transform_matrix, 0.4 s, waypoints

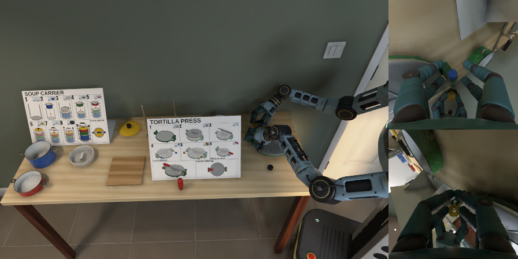R 634 -164 76, 46 71 -54, -66 -13 -74, 0, tips 19 -5 131, 19 8 131, -19 19 132, -19 -16 132. L 614 -47 72, 60 -31 -74, 80 16 58, 34, tips 18 25 131, 19 -25 131, -19 -25 131, -19 25 131. Base. Camera 447 894 1080, 32 -63 -71, -90 -43 -4
right matrix: 0.595 -0.662 0.456 0.634 -0.692 -0.133 0.710 -0.164 -0.409 -0.738 -0.537 0.076; gripper: 0.000; thumb: 0.019 -0.005 0.131; index: 0.019 0.008 0.131; middle: -0.019 0.019 0.132; ring: -0.019 -0.016 0.132
left matrix: 0.055 0.800 0.598 0.614 0.938 0.165 -0.306 -0.047 -0.343 0.577 -0.741 0.072; gripper: 0.034; thumb: 0.018 0.025 0.131; index: 0.019 -0.025 0.131; middle: -0.019 -0.025 0.131; ring: -0.019 0.025 0.131
base: 0.000 0.000 0.000

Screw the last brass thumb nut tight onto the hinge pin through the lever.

right matrix: 0.599 -0.659 0.455 0.634 -0.691 -0.138 0.710 -0.164 -0.404 -0.740 -0.538 0.076; thumb: 0.019 -0.003 0.130; index: 0.019 0.005 0.130; middle: -0.019 0.011 0.130; ring: -0.019 -0.009 0.129
left matrix: 0.054 0.803 0.593 0.623 0.935 0.168 -0.313 -0.047 -0.352 0.571 -0.742 0.058; gripper: 0.033; middle: -0.019 -0.024 0.131; ring: -0.019 0.024 0.131
